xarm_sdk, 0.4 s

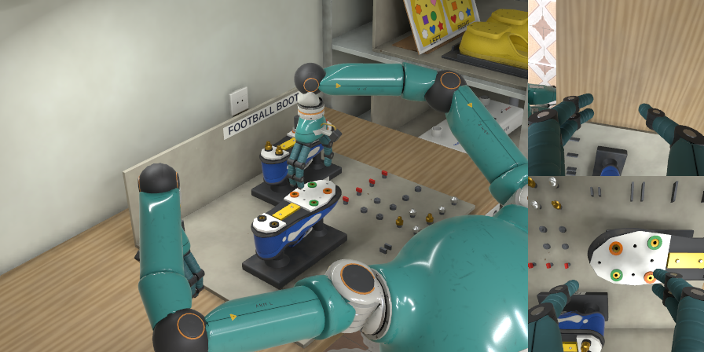R 542 8 193, 0 0 -100, -33 95 0, 103, tips 0 -61 146, 12 59 147, -12 59 147. L 349 458 177, 0 -1 -100, 91 41 0, 62, tips 0 40 145, 12 -39 146, -12 -39 147. Base. Camera -741 850 1076, 76 -42 -50, -51 -86 -5
right.set_servo_cartesian([542.1, 7.5, 193.3, -179.9, 0.0, -161.0])
right.set_gripper_position(697)
right.move_thumb(0.0, -61.4, 145.8)
right.move_index(11.5, 59.3, 146.9)
right.move_middle(-11.5, 59.0, 146.7)
left.set_servo_cartesian([349.2, 457.6, 177.0, -180.0, 0.6, 113.9])
left.set_gripper_position(420)
left.move_thumb(0.0, 40.4, 145.1)
left.move_index(11.5, -39.1, 146.4)
left.move_middle(-11.5, -38.9, 146.6)
base.move(0.0, 0.0, 0.0)

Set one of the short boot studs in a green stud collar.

right.set_servo_cartesian([533.2, -19.9, 197.0, -180.0, -0.2, -126.1])
right.set_gripper_position(502)
right.move_thumb(0.0, -50.0, 145.7)
right.move_index(11.5, 40.2, 146.7)
right.move_middle(-11.5, 39.2, 146.5)
left.set_servo_cartesian([349.2, 457.6, 176.9, -180.0, 0.6, 113.9])
left.set_gripper_position(423)
left.move_thumb(0.0, 40.6, 145.1)
left.move_index(11.5, -39.4, 146.4)
left.move_middle(-11.5, -39.3, 146.6)
base.move(0.2, -0.2, 0.0)
